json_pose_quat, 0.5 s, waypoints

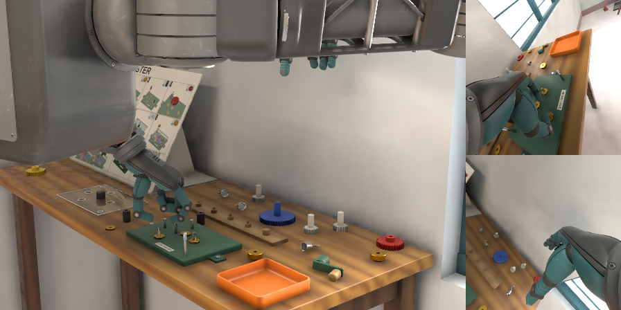R 514 -129 1134, 0 0 -100, 100 0 0, 96, tips 15 -12 123, 21 106 124, 4 106 125, -13 107 122. L 387 88 841, 0 0 -100, -40 91 0, 17, tips 17 -25 107, 17 -69 108, 7 -43 74, -10 -40 66. Base. Camera -546 -700 1278, 80 54 -24, 56 -83 -1
{"right": {"position": [0.514, -0.129, 1.134], "rotation": [0.000, 0.707, 0.707, 0.000], "gripper": 0.096, "thumb": [0.015, -0.012, 0.123], "index": [0.021, 0.106, 0.124], "middle": [0.004, 0.106, 0.125], "ring": [-0.013, 0.107, 0.122]}, "left": {"position": [0.387, 0.088, 0.841], "rotation": [0.001, 0.206, -0.979, -0.002], "gripper": 0.017, "thumb": [0.017, -0.025, 0.107], "index": [0.017, -0.069, 0.108], "middle": [0.007, -0.043, 0.074], "ring": [-0.010, -0.040, 0.066]}, "base": [0.000, 0.000, 0.000]}

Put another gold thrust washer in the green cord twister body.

{"right": {"position": [0.514, -0.130, 1.134]}, "left": {"position": [0.387, 0.082, 0.844], "rotation": [0.002, -0.100, -0.995, 0.000], "thumb": [0.017, -0.024, 0.107], "index": [0.017, -0.068, 0.108]}}
